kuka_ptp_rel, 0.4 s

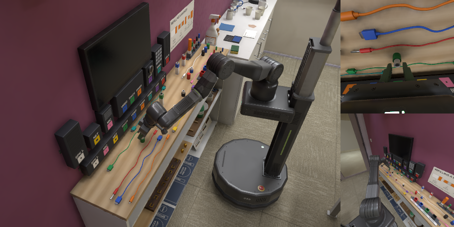R joints -50 74 39 -26 57 73, 660 505 47, 42 -7 -91, 17 99 0, 30. Torso joints 523. Base. Camera 250 1438 1113, 19 -71 -67, -96 -26 0

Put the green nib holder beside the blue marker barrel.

PTP_REL {A1 -0.08, A2 0.03, A3 -0.09, A4 0.05, A5 0.21, A6 0.01}
GRIP(26.7)
